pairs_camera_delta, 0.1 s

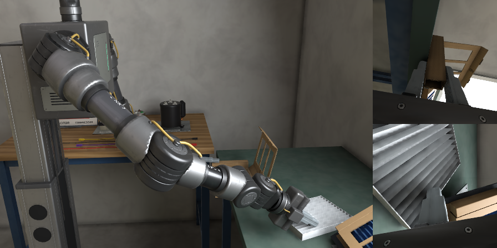R 362 280 931, 82 48 30, 55 -82 -17, 0. L 124 170 1348, 98 3 -18, -3 -95 -32, 29. Base. Camera 602, -2 -95 -31

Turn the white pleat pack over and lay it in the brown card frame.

R: position x=-23 y=+4 z=+3 rotation rx=+0.0 ry=-0.6 rz=+1.3 | L: position x=+0 y=+2 z=+1 rotation rx=+0.0 ry=-0.1 rz=+0.4 grip=-29 | base forward=+0 left=+0 turn_left=+0.0
